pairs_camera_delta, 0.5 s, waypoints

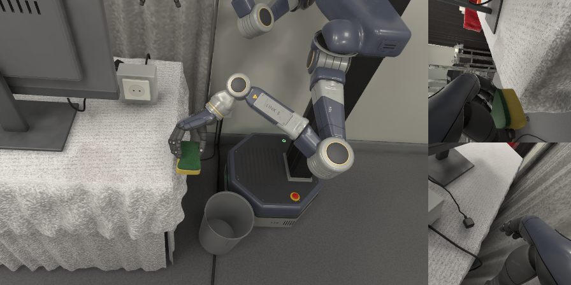R -177 -461 1042, -9 63 77, -100 -5 -8, 96, tips 15 -12 123, 21 106 124, 4 106 125, -13 107 122, -28 104 102. L -78 30 904, -16 96 22, 98 14 12, 44, tips 16 -13 125, 21 -73 125, 4 -71 126, -13 -67 122, -28 -67 109. Camera 1617, 10 -63 -77

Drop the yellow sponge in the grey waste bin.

R: position x=+0 y=+0 z=+0 rotation rx=+0.0 ry=-0.1 rz=+0.1 | L: position x=+98 y=+19 z=+77 rotation rx=+5.1 ry=-5.5 rz=-11.6 grip=-15 thumb thumb_x=-1 thumb_y=-6 thumb_z=+0 index index_x=+0 index_y=+3 index_z=-1 middle middle_x=+0 middle_y=+2 middle_z=+0 ring ring_x=+0 ring_y=+1 ring_z=-1 little little_x=+0 little_y=+0 little_z=+0
